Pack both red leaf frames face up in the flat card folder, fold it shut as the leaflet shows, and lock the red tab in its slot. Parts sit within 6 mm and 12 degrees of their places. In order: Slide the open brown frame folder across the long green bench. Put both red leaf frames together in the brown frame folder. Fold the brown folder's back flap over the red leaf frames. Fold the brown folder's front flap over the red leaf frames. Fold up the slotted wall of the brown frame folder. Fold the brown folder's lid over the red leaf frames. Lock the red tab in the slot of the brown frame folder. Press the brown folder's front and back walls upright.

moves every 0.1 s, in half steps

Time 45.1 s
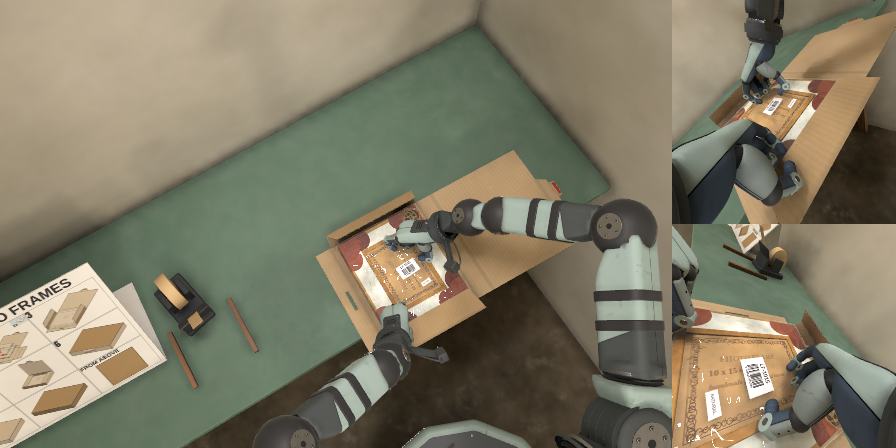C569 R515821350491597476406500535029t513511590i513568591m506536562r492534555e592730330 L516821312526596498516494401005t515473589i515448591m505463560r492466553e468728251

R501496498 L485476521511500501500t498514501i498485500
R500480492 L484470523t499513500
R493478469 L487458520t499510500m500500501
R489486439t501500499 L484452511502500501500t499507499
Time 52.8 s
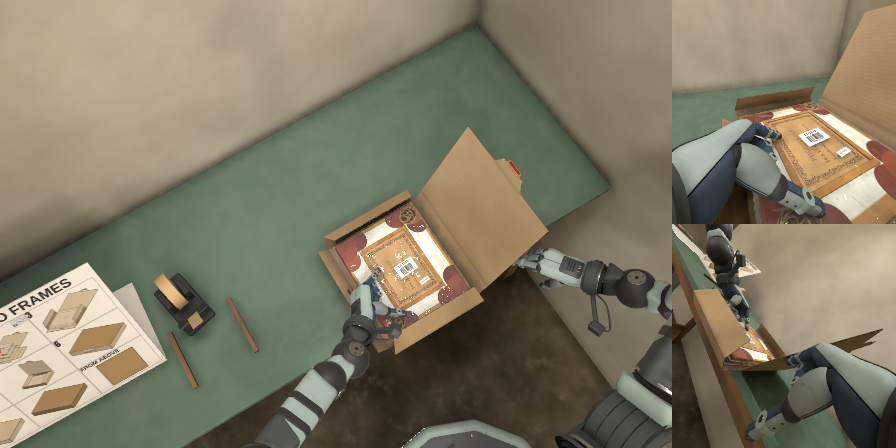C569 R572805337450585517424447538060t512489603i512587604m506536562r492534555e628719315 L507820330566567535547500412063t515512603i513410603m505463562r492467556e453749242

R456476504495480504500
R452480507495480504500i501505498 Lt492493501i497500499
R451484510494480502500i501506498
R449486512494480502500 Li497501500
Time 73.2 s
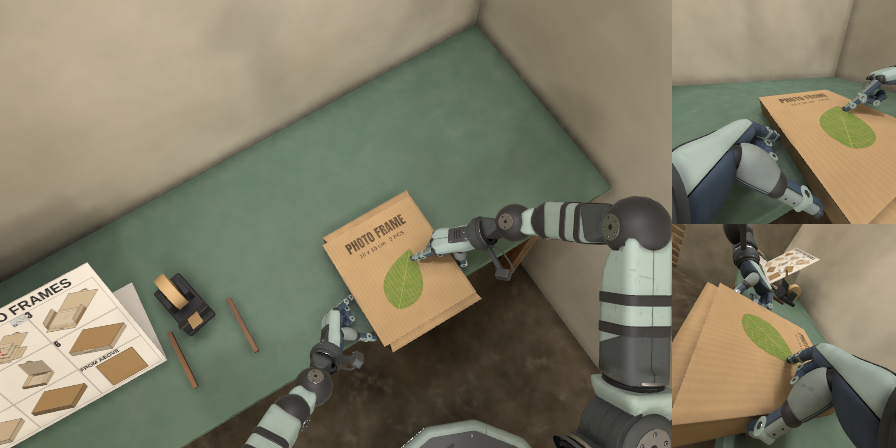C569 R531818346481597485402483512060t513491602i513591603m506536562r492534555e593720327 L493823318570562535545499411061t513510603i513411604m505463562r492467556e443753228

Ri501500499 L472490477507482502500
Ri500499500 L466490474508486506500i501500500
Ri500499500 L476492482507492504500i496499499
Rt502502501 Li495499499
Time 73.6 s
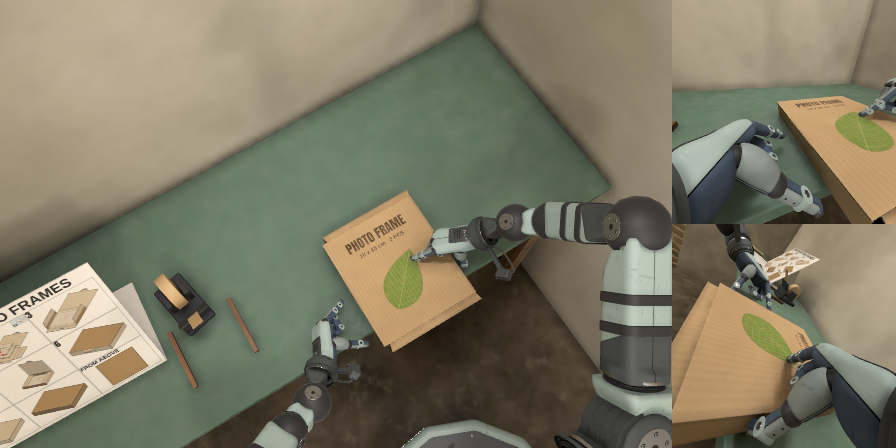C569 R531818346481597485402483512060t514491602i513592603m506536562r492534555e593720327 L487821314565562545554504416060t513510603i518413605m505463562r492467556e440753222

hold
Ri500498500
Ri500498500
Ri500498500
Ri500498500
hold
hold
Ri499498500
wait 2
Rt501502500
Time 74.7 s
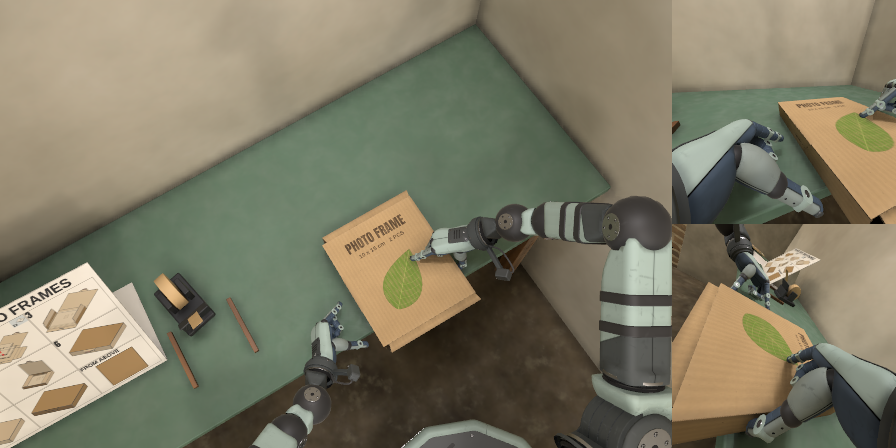C569 R531818346481597485402483512060t514492602i513591603m506536562r492534555e593720327 L487821314564561546554505416059t513510603i513414605m505463562r492467556e440753222

hold
Ri500498500
Ri500497500
Ri500497500
Ri500497500
Ri500497500
Ri500497500
Ri500497500
Ri500497500
Ri500497500
Ri500497500
Ri500497500
Ri500497500
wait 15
Ri500497500
Ri500497500
Ri500496500
hold
L499498498
R497492503504500491500 L511480488502504506500
R488470510510498483500 L529456477502508516500
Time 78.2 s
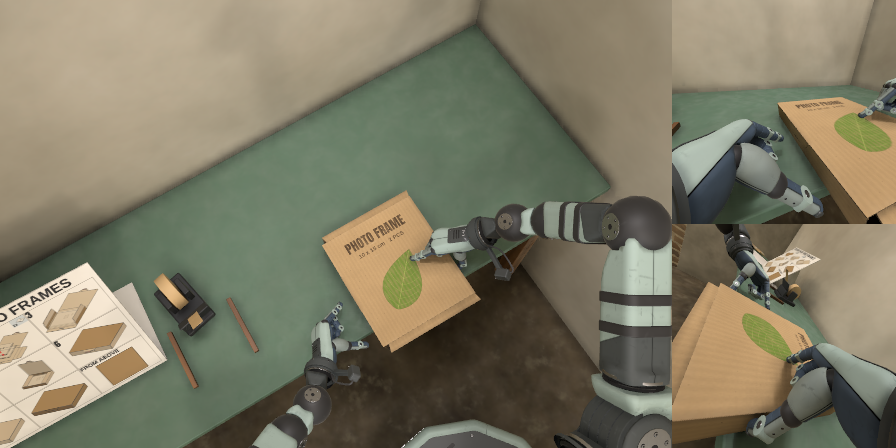C569 R531817346483597486402485512058t514492602i513590604m506536562r492534555e592719326 L488820313564562545553506416059t513510603i513414605m505463562r492467556e439751222

R470458527515498479500i499498500 L549452474504510520500
R451454545517498480500i499502499 L567464479506510519500
R439464557515498481500t499498501i500504499 L578480490506510521500
R435478562515498481500t498496501 L580494502504510522500e525504549
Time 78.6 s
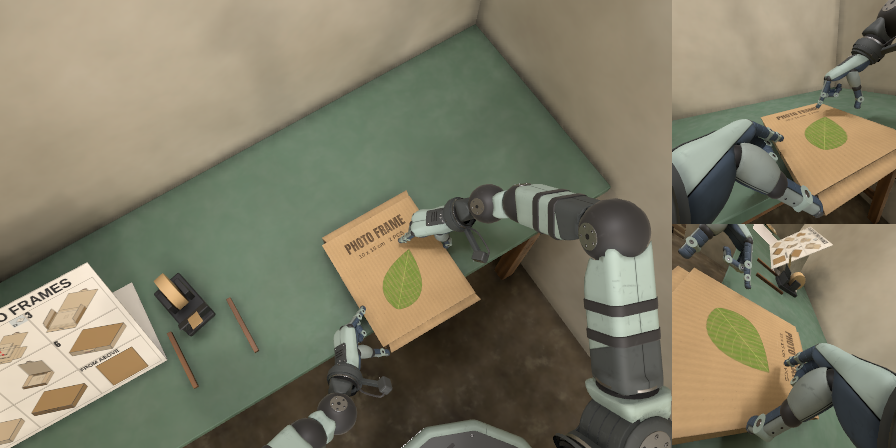C569 R522809356498600496400498509055t515493603i512585605m506536562r492534555e580711322 L501812309557570543545517413059t513510603i513414605m505463562r492467556e441745225

R435492564515498481500 L580504510504510520500
R437500562517498480500 L580510517504510520500
R437512558517498480500 L576514524504510522500
R440526553515498481500 L571514530506510521500
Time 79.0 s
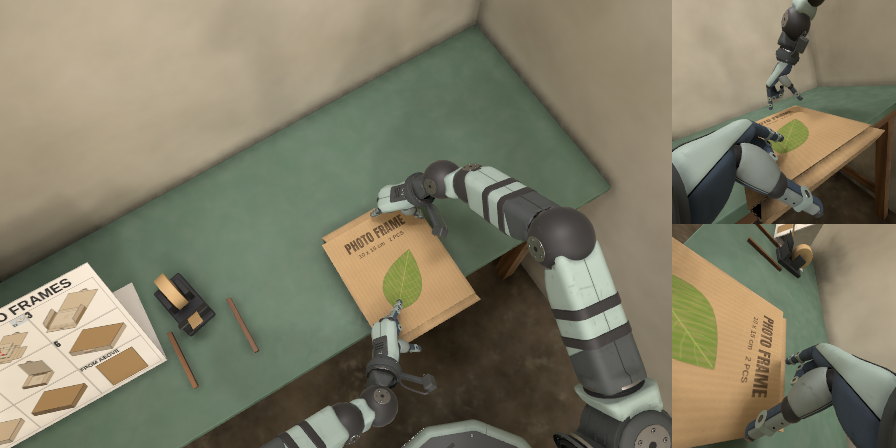C569 R508809370513599508401512508061t513489603i513588604m506536562r492534555e563718321 L517814312549577542535526410059t513510603i513414605m505463562r492467556e450747239

R456536536515498481500 L562512534506510519500
R475540513518496482500 L550512536504508520500
R497528490513498488500 L524506535504506515500
R515510471 L495500535
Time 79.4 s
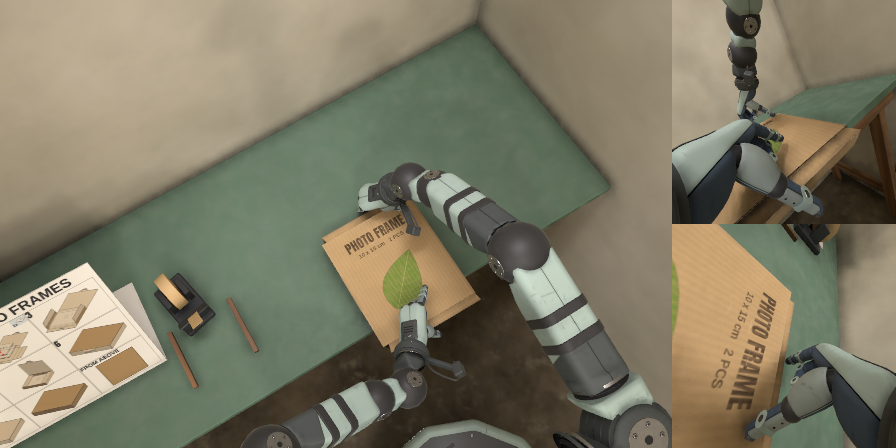C569 R502817375525595518403524508060t513489603i513589604m506536562r492534555e553727319 L528817320540581542526534409059t513510603i513414605m505463562r492467556e460748249

R519496463 L480498533
R521498463 L476498532e497506497
R508504485499498498500 L471498537t497493502
R488506518i505497502 L467500545t495490503
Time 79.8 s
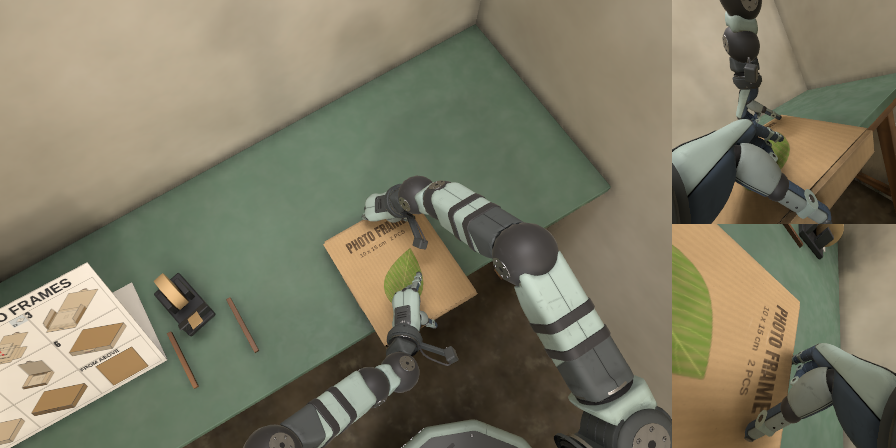C569 R505816370525595519403523509062t513489603i509592602m506536562r492534555e553721317 L524817327541581541525534409068t518519600i513414605m505463562r492467556e461749249

R476506538i506496502 L465500552t493488504
R477508542i506495503 L463502552t492489504
R487506529i506494503 L471500535t491489503
R498506509 L482500516t490486504
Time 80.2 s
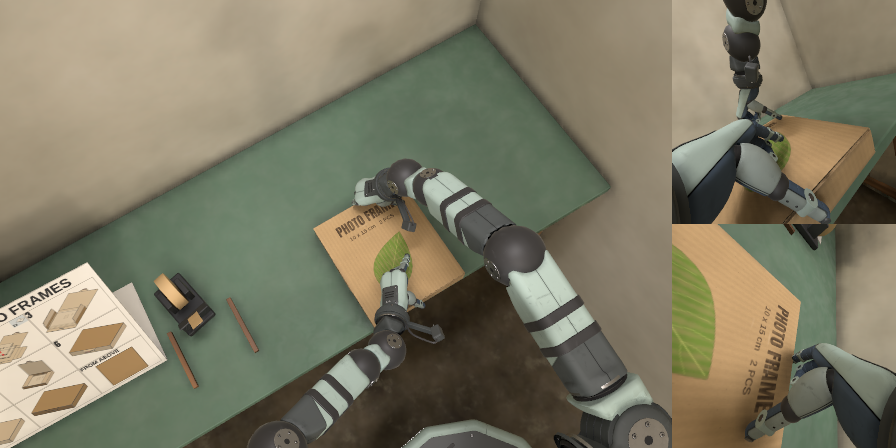C569 R500816379525595519403523509062t513489603i511592602m506536562r492534555e552731320 L519817336541582541525533409065t517517601i513414605m505463562r492467556e462749250

R503506495i506493503 Lt490485504
Lt490484504
Ri506492503 Lt490483504
R501508498 L494502500t489483504
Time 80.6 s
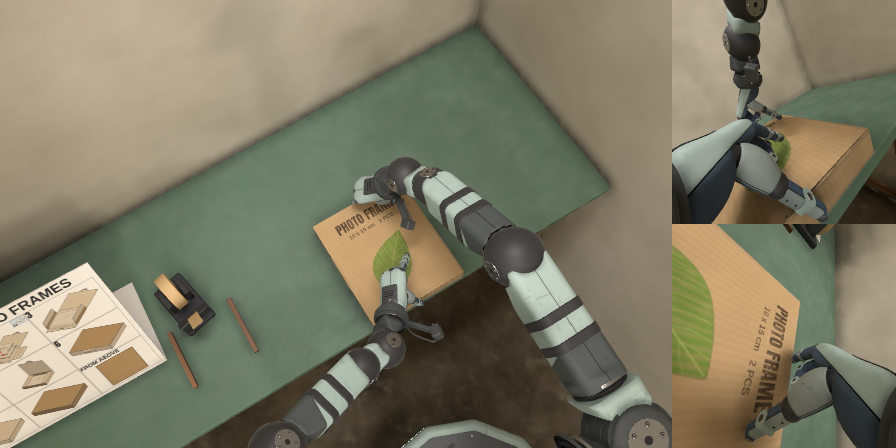C569 R499816379525595519403523509062t513489603i512591603m506536562r492534555e552732320 L519817336541581541525533409063t515514602i513414605m505463562r492467556e462749250

R496506507i505492503 L502502487t489483504
R495498512498500501500 L504492478501498502500t490484503
R506474505496506507500 L498472478499498504500t493488502
R521448494496510516500i502497501 L487446475499496504500t497494501e478464481
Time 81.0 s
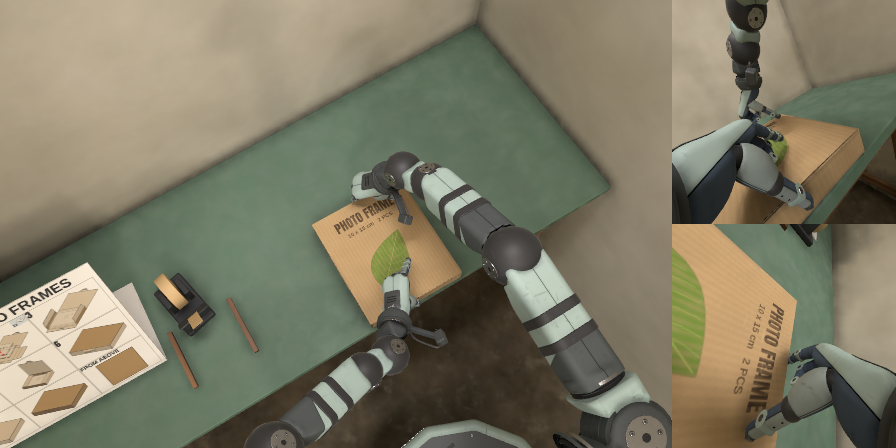C569 R498816381524595518403522510059t513489603i516585605m506536562r492534555e553733321 L520816333540582541526533409051t506502605i513414605m505463562r492467556e461746249

R537430483497512520500i502499500 L469426463499494504500t500498500e462450463
R549430475497512520500i498503499 L452424449497494505500t504506499
R558436471497512518500i496505498 L438432445495494506500t507511498
R565446471495512518500i495505498 L432442445495494506500t506511498
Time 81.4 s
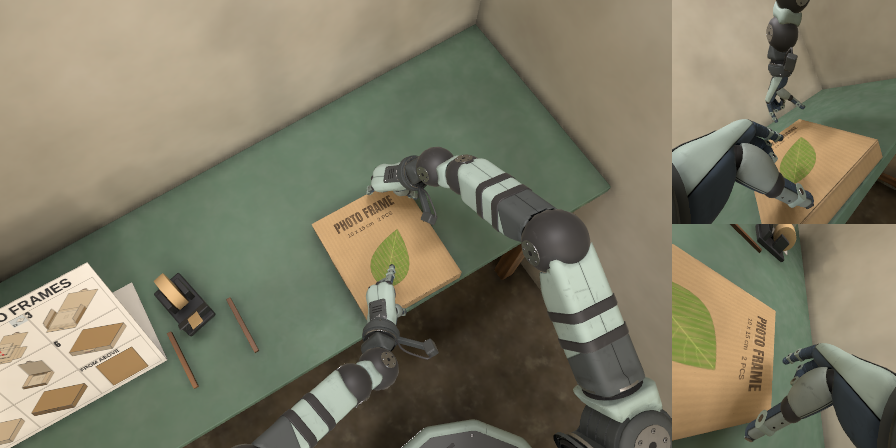C569 R507802378512598514402509518059t513490603i517585605m506536562r492534555e565714320 L511801326534584542528533410050t507501605i513414605m505463562r492467556e452734240

R566454471495512518500i497503499e581444493 L430448445497494505500
R570458469495512518500 L428454444497494505500t502504499
R574460466497512518500 L425458440495496504500
R576462468497514518500 L430462443495496504500e467476416
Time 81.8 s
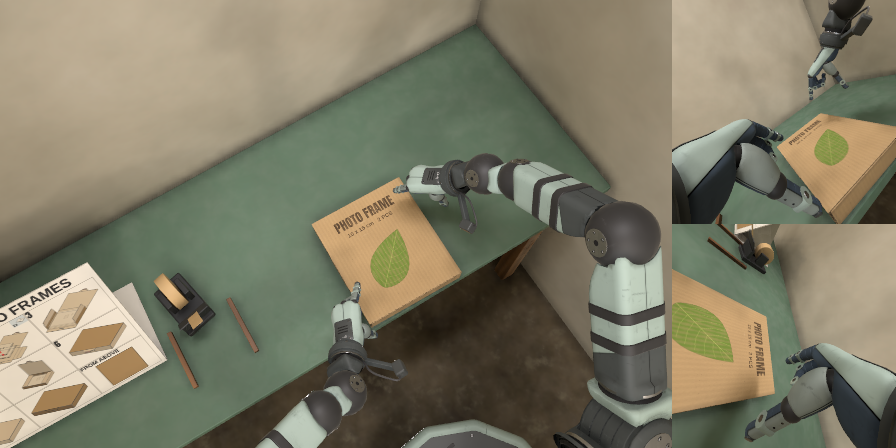C569 R523792371497599511404494529061t513490603i513589604m506536562r492534555e584702317 L493790313529587540531531410059t512510603i513413605m505463562r492467556e444724223

R576464468495514518500 L441470454497494505500
R572470469495512518500 L460480470497494505500
R563478474497512518500 L481490485
R548486480496510516500
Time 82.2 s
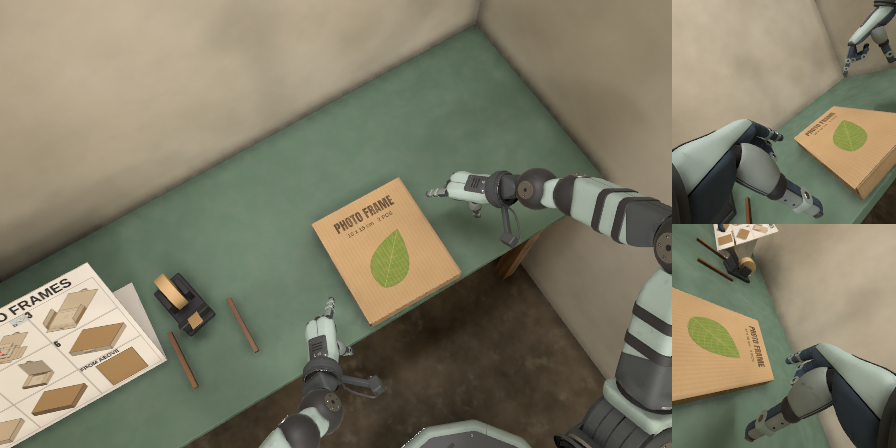C569 R537785365486599509409483537061t513490603i513589604m506536562r492534555e602697311 L484785306525588540533531411060t513511603i513413605m505463562r492467556e441721212

R524492489
hold
hold
hold
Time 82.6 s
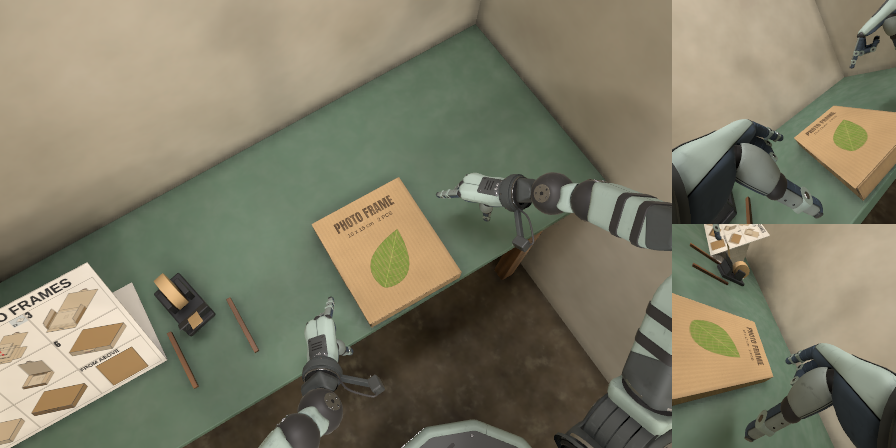C569 R541784363481598508411479541061t513489603i513589604m506536562r492534555e606697310 L483785306525588539533530411060t513511603i513413605m505463562r492467556e441721212

R501498498
hold
hold
hold
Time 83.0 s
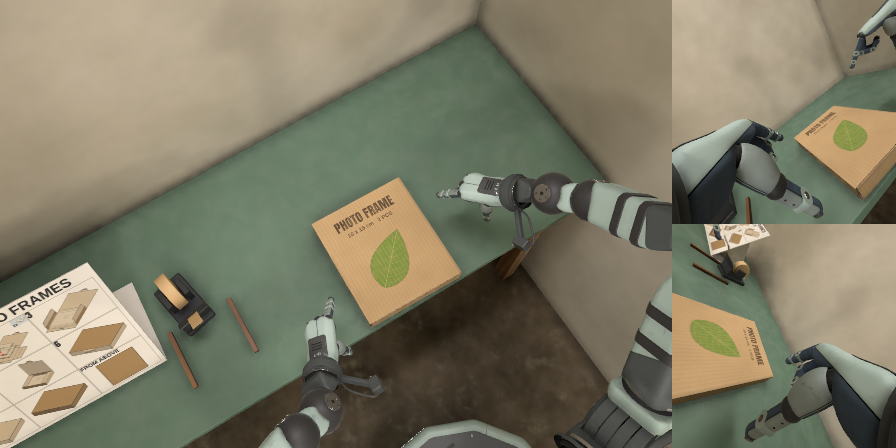C569 R542784363481598508411479541061t513489603i513589604m506536562r492534555e606697310 L484785306525588539533530411060t513511603i513413605m505463562r492467556e441721212

hold
hold
hold
hold
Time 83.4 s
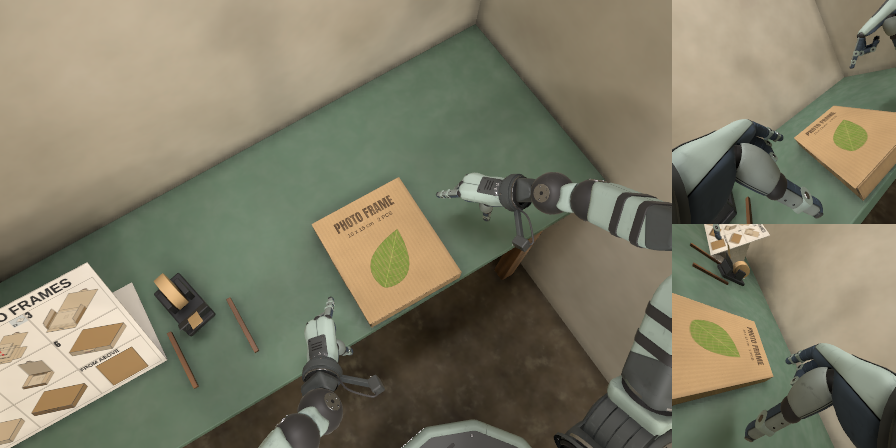C569 R541784363481598508411479541061t513489603i513589604m506536562r492534555e606697310 L483785306525588539533530411060t513511603i513413605m505463562r492467556e441721212

hold
hold
hold
hold
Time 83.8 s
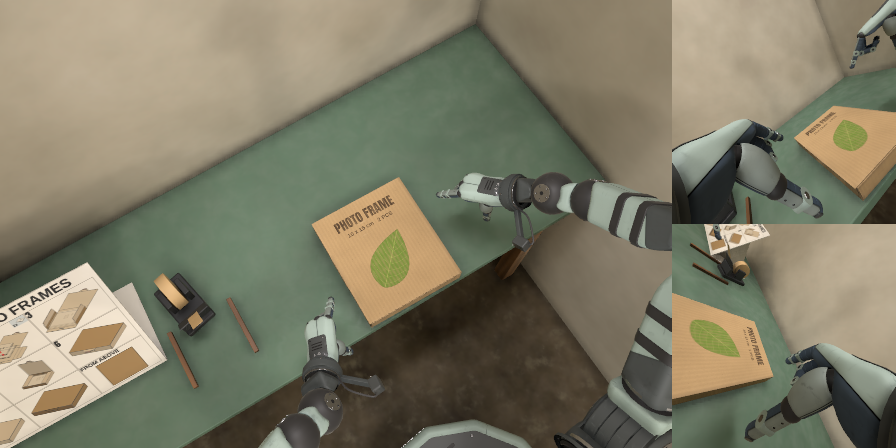C569 R541784363481598508411479541061t513489603i513589604m506536562r492534555e606697310 L483785306525588539533530411060t513511603i513413605m505463562r492467556e441721212

done
